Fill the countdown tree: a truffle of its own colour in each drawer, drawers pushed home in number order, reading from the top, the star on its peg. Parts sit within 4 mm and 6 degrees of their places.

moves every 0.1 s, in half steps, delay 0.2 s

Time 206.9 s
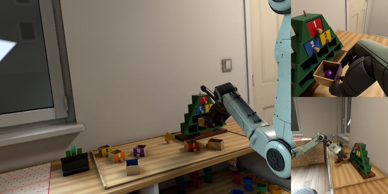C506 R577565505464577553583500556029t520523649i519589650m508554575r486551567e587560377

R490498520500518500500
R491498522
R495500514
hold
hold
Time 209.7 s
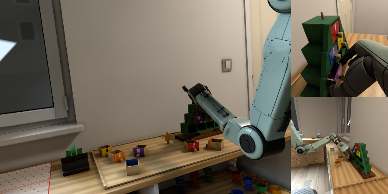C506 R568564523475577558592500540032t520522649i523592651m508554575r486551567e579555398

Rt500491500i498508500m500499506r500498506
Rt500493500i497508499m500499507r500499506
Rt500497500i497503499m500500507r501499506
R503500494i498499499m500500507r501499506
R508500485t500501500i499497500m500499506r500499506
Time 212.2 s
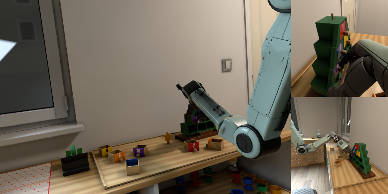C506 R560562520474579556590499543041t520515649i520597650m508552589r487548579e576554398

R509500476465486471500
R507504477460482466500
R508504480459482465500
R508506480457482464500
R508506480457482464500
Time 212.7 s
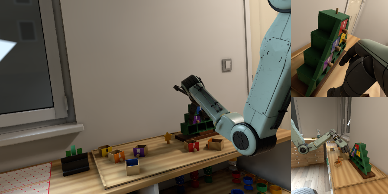C506 R564563512488594532584493554045t520512649i520600650m508552589r487548579e574553402

R508510480457482464500
R507514477457484464500
R509516476457484464500
R511520473457486464500
R511526470459488465500
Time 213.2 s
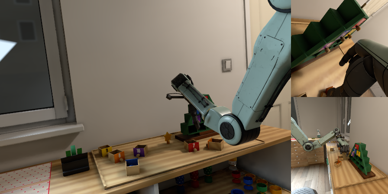C506 R567566504520598492570492571045t520512649i520600650m508552589r487548579e568547412

R510528471464490468500
R509528478469492472500
R505526486476496481500
R502522491485498489500
R503512497494498495500
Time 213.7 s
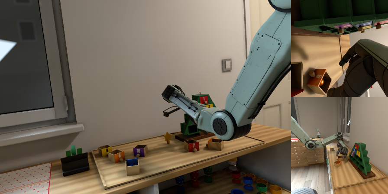C506 R572572496551578463560499580045t520512649i520600650m508552589r487548579e564544415

R500502500
hold
hold
R500510500
R500520500
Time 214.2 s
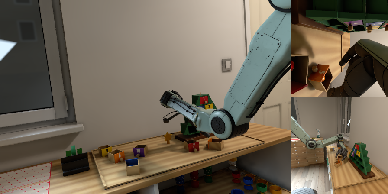C506 R572574494555572459559501581045t520512649i520600650m508552589r487548579e563544416

R500530500
R500538500
R501536499
R501526499501502499500
R500520500
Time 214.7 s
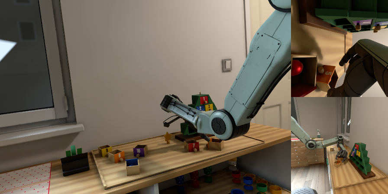C506 R572581494555572459559501581045t520512649i520600650m508552589r487548579e563544415

R500516500500500500500
R500508500
hold
hold
Rt500502500i500498500
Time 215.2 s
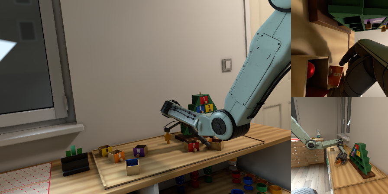C506 R572586494556572458560500580045t520512649i520600650m508552589r487548579e563544415

Rt500506500i500495500
Ri500495500
Rt500505500i500495500
Rt500504500i500495500
Rt500504500i500495500
Ri500495500
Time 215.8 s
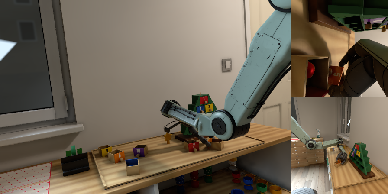C506 R572586494555572458560500580036t520518649i520595650m508552589r487548579e563544415

Rt500504500i500495500
Rt500506499i500493499
Rt502521496i503480496m500500497r500500497
Rt503535491i505467491m500500496
Rt504538489i506463488r500500496
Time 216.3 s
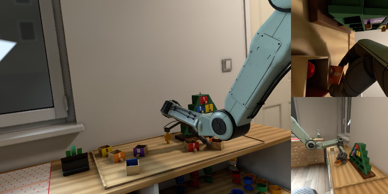C506 R572586494555572458560500580031t519521649i519590650m508552589r487548579e563544415

R500498500t504539489i506461488m500500496r500500497
R500488500499500499500m500500496r500500497
R500476500499498499500i505461487m500500496r500500497
R501470501499490499500m500500496r500501497
R504468501499480499500
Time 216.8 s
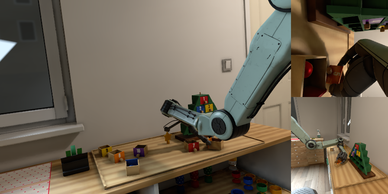C506 R572584494556572458560500580029t520522649i523588650m508553582r487549574e563544415

R511470502500464497500t504540488m500500496r500501497
R519470506501452499500
R523470510500446500500i505463488m500501497r500501497
R525470512500444500500
R525474512500444500500
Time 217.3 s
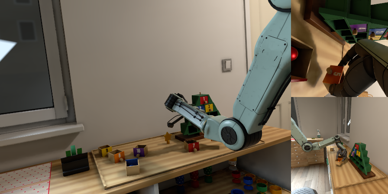C506 R576576497567571477532500595029t520522649i521588650m508553577r487550569e568550407

R523476510501442499500r500501499
R522478509501442499500
R520482508500442500500
R519484509500444500500
R517486508500446500500
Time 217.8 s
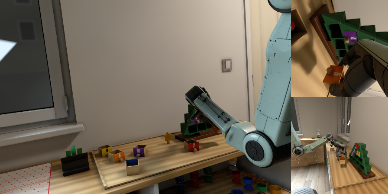C506 R582569501569571516477500597029t520522649i520588650m508554576r487551567e579557390

R515488508500448500500
R513490506500450500500
R513492506500450500500
R513494506500452500500
R512494508500452500500
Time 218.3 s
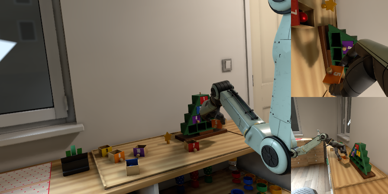C506 R585565505552571547433501574029t520522649i520588650m508554576r487551567e586559382

R512494508500450500500
R512496508499448501500
R512494511499446501500
R512496511499444499500
R512496511499442499500
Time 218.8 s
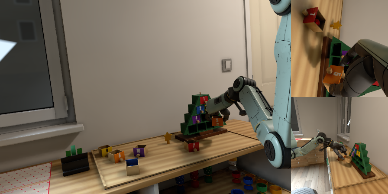C506 R587563508524570567406500534029t520522649i520588650m508554576r487551567e591558386

R512496514497442500500
R512498516497444500500
R511498515497446500500
R506498517497456500500
R502496518500470500500
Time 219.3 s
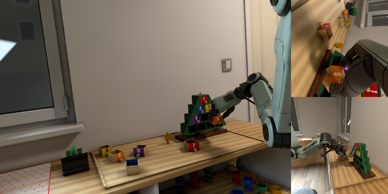C506 R589562511487570570402501481029t520522649i520588650m508554576r487551567e601552404

R497498519500484500500
R492500517
R492500512499500499500
hold
hold
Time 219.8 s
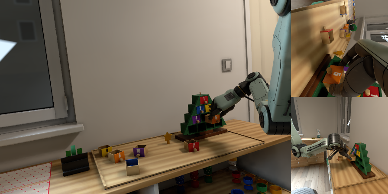C506 R588562516473570566408500461029t520522649i520588650m508554576r487551567e605545416

hold
hold
R495500509499500499500
R490498517497498497500
R490498523
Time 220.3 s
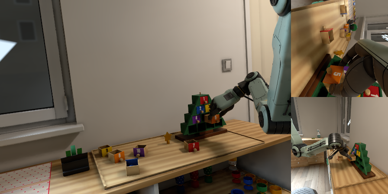C506 R588562516473571565408501462029t520522649i520588650m508554576r487551567e605545417

R488500525
R487500526
R490500526499500501500
R490500526
R488500525
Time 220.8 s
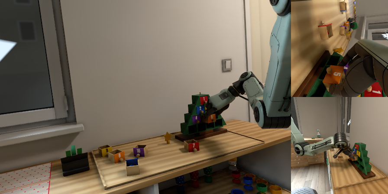C506 R585562523473572564408501461029t520522649i520588650m508554576r487551567e605542422

R490500523
R492500517
R498500509
hold
hold
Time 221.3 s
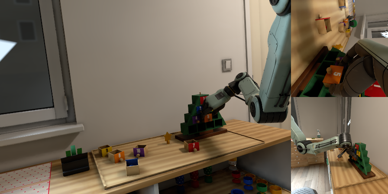C506 R582562529473572564408500460029t520522649i520588650m508554576r487551567e604538428

hold
hold
Rt504531492i504471492
Rt501511499i501490499
Rt500499500i500501500
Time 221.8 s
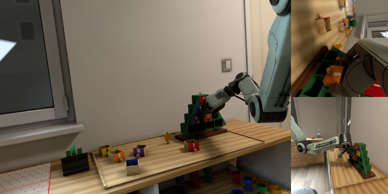C506 R582562529473572564408500461029t520522649i520588650m508554576r487551567e604538428

hold
hold
Rt500499500i501500500
Rt500498500i500502500
Rt500493500i500506500m500499504r500499503
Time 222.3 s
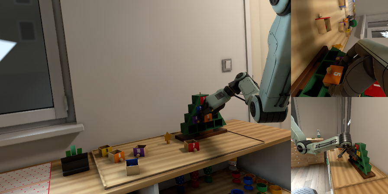C506 R582562529473572564408500461033t520520649i520591650m508554576r487551567e604538428

Ri499508500m500499508r500497507
Rt500496500i500505500m500499510r500497509
Rt499500500i500501500r500498508
Rt500501500i500499500m500500505r500500505
R500500497m500500503r500500503
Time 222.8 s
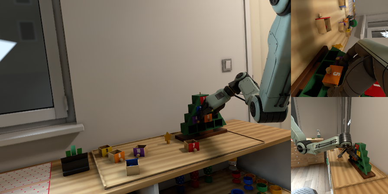C506 R582562529473572564408500461042t520514649i520598650m508552585r487548575e604538428

R502500491m500500503
R508500485r500500501
R512500478
R517500475501500501500
R529500483506506503500
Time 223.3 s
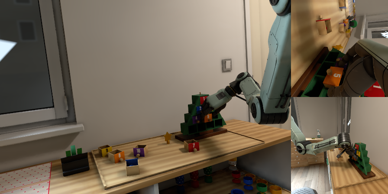C506 R584562527473572564408500461041t520515649i520597650m508552589r487548579e604539426

R539502495510510504500
R537504507509508505500
R525500514506504503500
R509500519
R495500520
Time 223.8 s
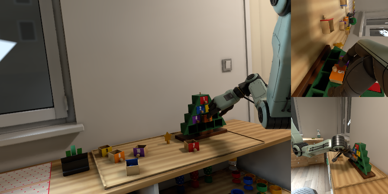C506 R592562526475567570406500466041t520515649i520597650m508552590r487548579e607542421

R490500520
R491500519
R494498519
R494498516
R495500509
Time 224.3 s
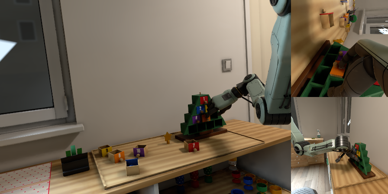C506 R591562531475567570406500466041t520515649i520597650m508552590r487548579e608539425

R497500503
hold
Ri499501500
hold
hold
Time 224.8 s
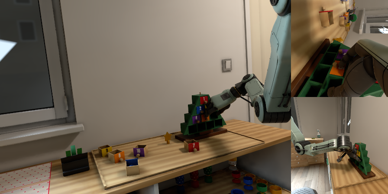C506 R590562533475567570406500466040t520515649i520596650m508552590r487548579e607538426

R502500489t500501500i499499500
R502500474501500501500t500505500i500495500
R483500463500498503500t500508500i500491500
R457500455500496503500t500511500i501490500
R430500447497496503500t500511500i501489500
